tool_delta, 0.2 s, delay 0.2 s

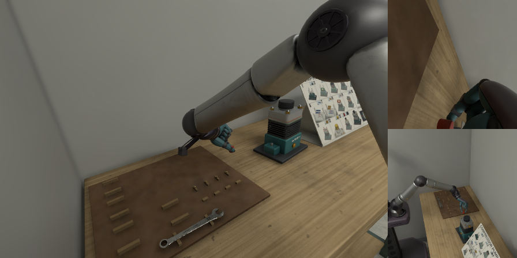R 105 349 612, 69 72 10, -14 0 99, 6, tips 15 33 124, 16 62 125, 7 45 63, -10 43 56, -22 42 51. Base. Camera 417, -3 40 92, 100 9 0

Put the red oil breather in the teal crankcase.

R407504566489500489494t501509497i501491497m500500500r500500500l500500500 B500500500
